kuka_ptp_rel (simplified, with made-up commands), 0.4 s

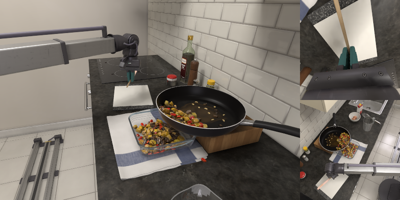R joints -25 189 187 -1 -92 -42, 748 325 114, -2 -4 -100, -93 38 0, 6. Torso joints 737. Camera 570 -540 458, 27 84 -47, 95 -30 1

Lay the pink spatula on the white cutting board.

GRIP(0.0)
SET_torso({t1 -40.2})
